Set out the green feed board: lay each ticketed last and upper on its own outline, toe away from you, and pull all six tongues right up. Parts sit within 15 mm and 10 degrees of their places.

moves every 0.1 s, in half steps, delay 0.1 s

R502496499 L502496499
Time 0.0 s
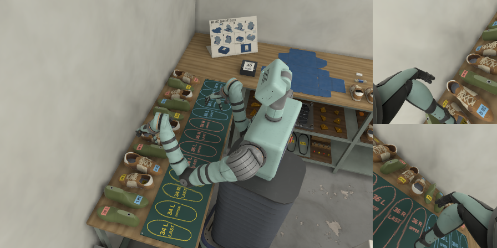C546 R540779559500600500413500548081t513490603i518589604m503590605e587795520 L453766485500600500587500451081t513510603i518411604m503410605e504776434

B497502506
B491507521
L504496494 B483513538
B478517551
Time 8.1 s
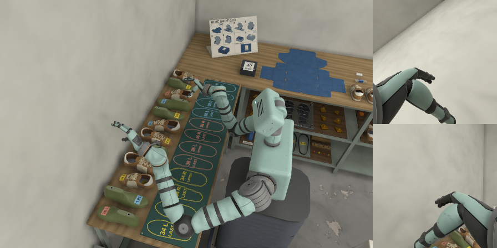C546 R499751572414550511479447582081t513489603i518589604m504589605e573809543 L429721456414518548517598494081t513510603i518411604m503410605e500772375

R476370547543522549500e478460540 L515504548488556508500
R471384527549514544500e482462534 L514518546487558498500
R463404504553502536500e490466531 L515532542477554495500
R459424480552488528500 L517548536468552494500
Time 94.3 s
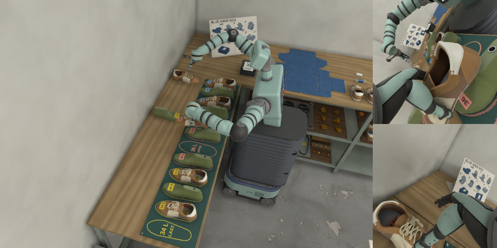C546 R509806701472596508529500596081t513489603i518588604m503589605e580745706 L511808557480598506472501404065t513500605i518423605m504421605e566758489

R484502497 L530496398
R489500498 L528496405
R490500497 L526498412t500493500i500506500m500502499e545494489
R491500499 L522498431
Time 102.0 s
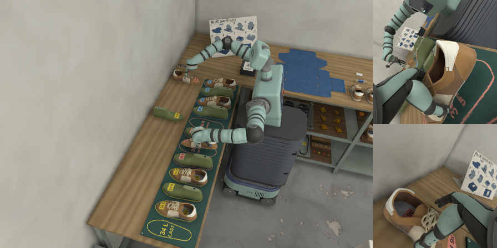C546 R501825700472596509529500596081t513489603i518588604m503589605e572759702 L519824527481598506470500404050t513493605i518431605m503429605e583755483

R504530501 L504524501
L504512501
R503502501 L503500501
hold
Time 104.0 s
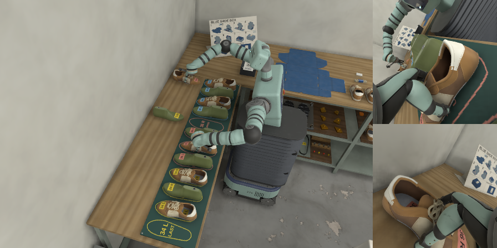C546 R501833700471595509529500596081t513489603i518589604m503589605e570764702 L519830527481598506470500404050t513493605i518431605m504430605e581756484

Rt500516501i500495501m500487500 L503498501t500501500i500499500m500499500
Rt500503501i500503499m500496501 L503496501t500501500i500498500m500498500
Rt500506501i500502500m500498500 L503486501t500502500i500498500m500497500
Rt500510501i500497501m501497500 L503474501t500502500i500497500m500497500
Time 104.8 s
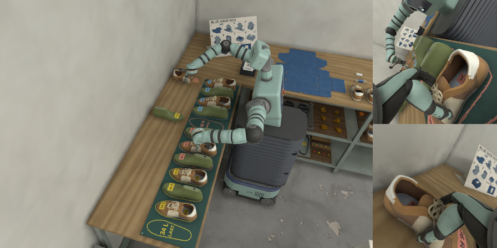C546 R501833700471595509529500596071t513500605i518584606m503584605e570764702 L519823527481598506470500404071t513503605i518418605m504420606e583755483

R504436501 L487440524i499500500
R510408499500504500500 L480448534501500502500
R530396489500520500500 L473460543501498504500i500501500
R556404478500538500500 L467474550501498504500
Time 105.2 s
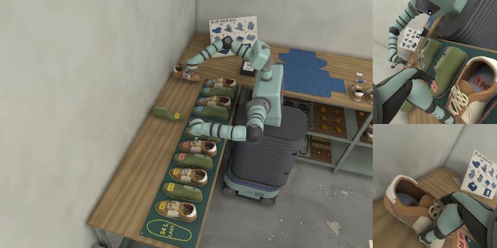C546 R502821700471595509530500596069t513501605i518582606m503582606e573756702 L515811532480598506470500404081t513509604i517412604m504413605e582754484

R583438465500556500500 L466486554501500504500
R604474457499570498500 L465494557501500504500
R611494455499576498500e502494499 L464496555501498504500
R607498454499578498500 L464496555501498504500
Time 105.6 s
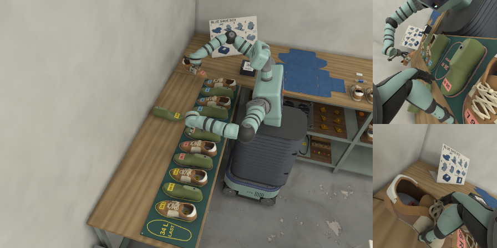C546 R518807693476595519564500577067t512502605i518582606m503582606e576745699 L507808543478597506471500404081t513509604i518413604m504413605e572757487

R596500460499580498500 L465496557502498506500
R579500464499578496500t501506500e501510508 L467496556e449508529
R557498469499578496500e499514509 L466496554501500504500
R542498475499580498500t501505500e498528520 L464496555502500506500
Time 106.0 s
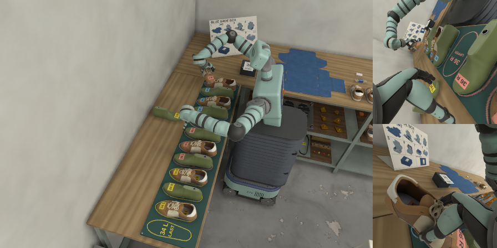C546 R539807684491595528596501529066t513503605i518582606m503582606e577746703 L499808555476597507472500404081t513509604i518413604m504413605e562759492

R531500479499580498500i500497501m500495500e502544531 L464498555502498506500
R526500483499578498500t500505500 L466498554
R526500483497578499500 L467496556499498504500
R526498483498578501500t500506500 L465496557
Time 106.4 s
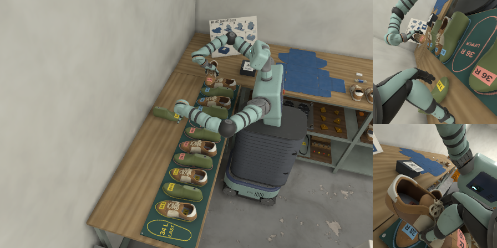C546 R546807679509595529596500471065t513503605i518582607m503580606e579754709 L490808567474596507473500404081t513509604i518413604m504413605e551761499

R526498483500578500500 L466496554502498506500
R526500483499580498500 L466496554
R526500483499580498500 L466496554501500504500
R526500483497578499500e550564546 L466496554502500506500
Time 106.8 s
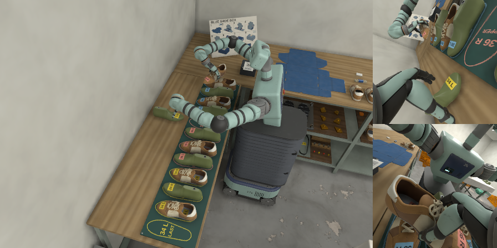C546 R551807675523596519563500423064t513503605i518581607m503580606e586768721 L482808580471595508474500403081t513509604i518413604m504413605e542763508

R526498483498578501500 L467496552
R526498484500578500500 L469498549501498504500
R524498485497572499500t500506500 L474498541499498504500
R523498486497562499500 L480496533
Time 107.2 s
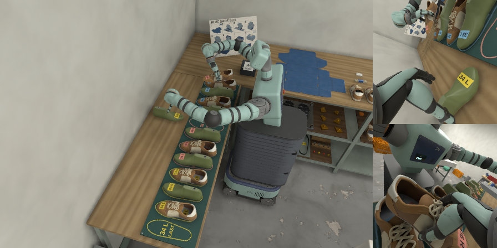C546 R556807671528596506517501402064t513504605i518581607m503579606e599778731 L475808590469595508474500403081t513509604i518413604m504413605e535764519

R517498488497548499500 L485496524501498504500
R512498492497532499500i500497500 L489498517
R506498494500516500500t500506500 L494498508
Rm500496499
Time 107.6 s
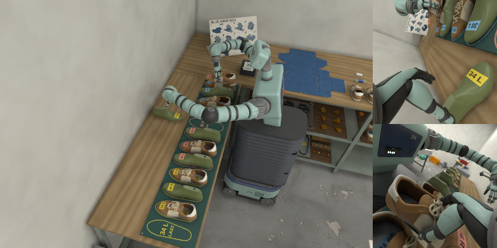C546 R560807668529596493476500403063t513504605i518580607m503579606e609780736 L470808597467594508475500403081t513509604i518413604m504413605e532765525

R502496499t500506500
Rt500507500m500495500
Ri500498500
hold
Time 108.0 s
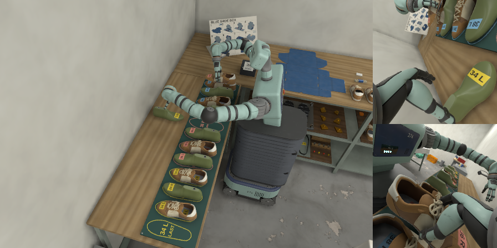C546 R560807668528596492472500404061t513505605i518578607m503579605e610780736 L469808598467594508475500403081t513509604i518413604m504413605e532765526

R501498497
L503498497
hold
hold
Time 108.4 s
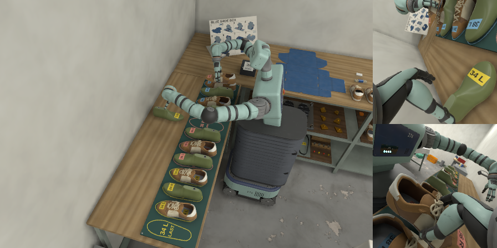C546 R560807667528596492472500404060t513505605i518578607m503578606e610780736 L469808598467594508475500403081t513509604i518413604m504413605e532765525

hold
L498518501t500498501i500502501m500502500
L492544503
L490566501
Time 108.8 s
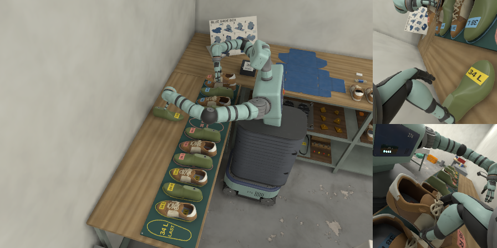C546 R560807667528596492472500404059t513506605i518578607m503578606e610780736 L469811598467594508475500403081t513508604i518413605m504414605e532766526

L492576501
L498570501
L502558499
Rt499506500i500498500m501495500 L504544499
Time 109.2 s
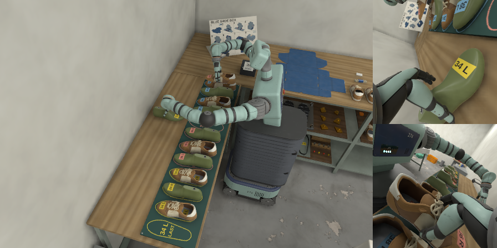C546 R560807667528596492472500404059t513506605i518578607m503578606e610780736 L467826598467594508475500403079t513507604i518415605m504415605e530774528

L504530499
L504514501
R502498499
hold
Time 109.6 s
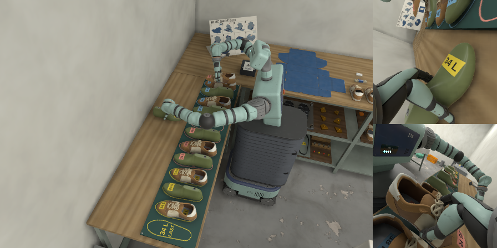C546 R560807667528596492472500404058t512506605i518577606m504578606e610780736 L467833598467594508475500403079t513507604i518415605m504415605e530778528

L502496499
hold
Lt500498500i500502500m500502500
Lt500492500i500508500m500508500
L504498499t500489500i500511500m500512500
Rt501506500 Li500510500m500512500
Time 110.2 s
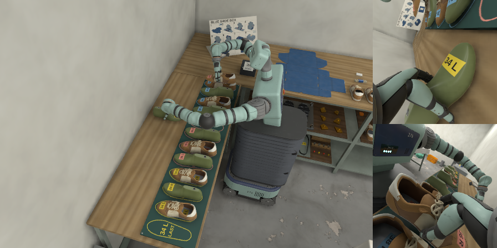C546 R560807667528596492472500404058t512507605i518577606m504578606e610780736 L467833598467594508475500403073t513504605i518418606m504417605e530778528

Lt500493499i500510500m500512500
Lt500503500i500499500m500505500
Lt500493500i500503500m500501500
Lt501475498i500512499m500505499
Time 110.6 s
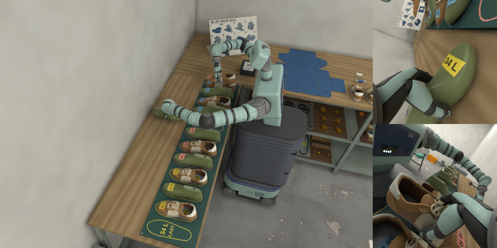C546 R560807667528596492472500404057t513507605i518577606m504577606e610780736 L467834598467594508475500403057t513498605i518427606m504429606e530779528

L502496499t502460492i499523497m500510498
L502486499t503458490i499526496m500513497
L504470499t503458488i499528494m500516496
L504436499501502502500
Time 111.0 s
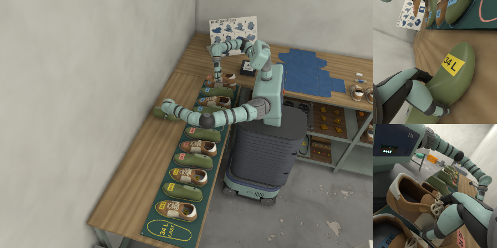C546 R560807667528596492472500404057t513507605i518577606m504577606e610780736 L467833598467594508475500403053t513494605i518428606m503429605e530778528

L509404495501504502500
L524392477500514500500
L540398458500528500500
L560432435502542499500t503461490i500527495m501515497
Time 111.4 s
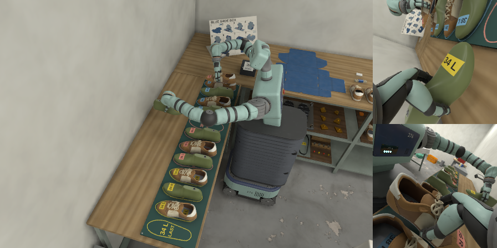C546 R560807668528596492472500404057t513507605i518577606m504577606e610780736 L470813595467594511468499405053t513494605i517428605m503429605e532770525

L574468415500554500500t502464491i500525496m501513497
L581488406500562500500t502466492i499523496
L583496405499564498500t502468494i499522497m500512498
Rm499495500 L581496406499564498500t502469494i499521497
